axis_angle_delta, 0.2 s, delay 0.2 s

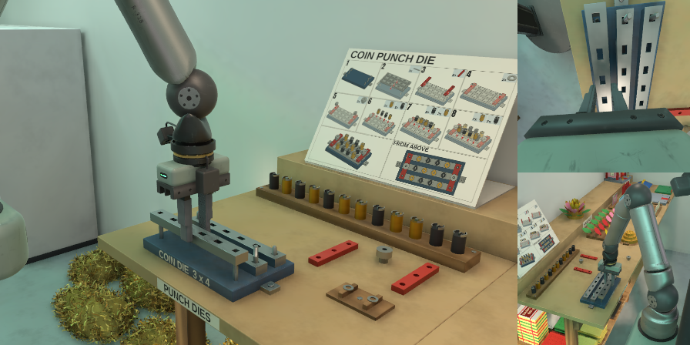R 342 -243 69, 0 0 -100, 100 -1 0, 26. Base. Camera -116 -861 405, 67 69 -29, 72 -69 1

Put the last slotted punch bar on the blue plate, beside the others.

position: -0.1 0.0 -0.7; rotation: 0.45 0.55 -0.70 0.3; gripper: 0.0
base: 0.0 0.0 0.0
